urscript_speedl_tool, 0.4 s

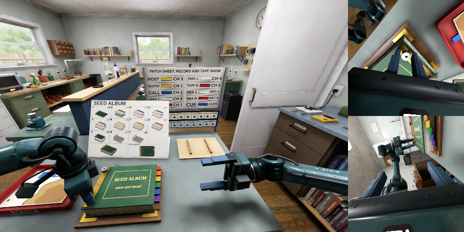R 94 319 253, -100 6 -8, 6 100 0, 96. L -263 387 232, 1 100 1, -63 0 78, 26. Base. Camera 468, 0 43 90, 100 0 0

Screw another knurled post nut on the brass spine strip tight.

speedl(in_tool([0.000, 0.000, 0.000, 0.00, 0.00, 0.00]), a=5) # right
rq_move(32) # right
speedl(in_tool([0.000, 0.000, -0.001, 0.00, 0.00, -2.25]), a=5) # left
rq_move(195) # left
set_base([0.000, 0.000, 0.000])
